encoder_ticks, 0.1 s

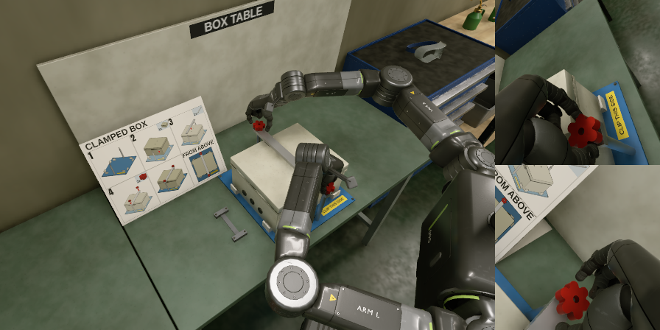R joints 104 45 -98 77 -109 66 -132, 637 -314 196, 0 -1 -100, 98 -20 0, 36, tips 15 12 124, 15 82 125, 6 44 74, -10 40 66, -22 39 59. L joints 93 8 -81 92 108 -65 -27, 350 -145 196, 0 -1 -100, 33 94 -1, 18, tips 19 -25 124, 18 -71 126, 6 -45 63, -10 -43 56, -22 -42 51. Torso joints 304. Base. Camera 339 487 943, 26 -61 -75, -92 -40 1
3226,2564,930,2924,803,2795,551,36,15,12,124,15,82,125,6,44,74,-10,40,66,-22,39,59,3106,2141,1126,3099,3273,1311,1736,18,19,-25,124,18,-71,126,6,-45,63,-10,-43,56,-22,-42,51,304,0,0,2048

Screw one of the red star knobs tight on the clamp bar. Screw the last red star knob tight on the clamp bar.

3227,2566,930,2927,803,2796,551,36,14,12,125,15,82,125,6,44,74,-10,40,66,-21,39,59,3105,2140,1129,3098,3280,1301,1723,3,9,-53,114,20,-38,113,6,-45,63,-10,-43,56,-21,-42,51,304,0,0,2048
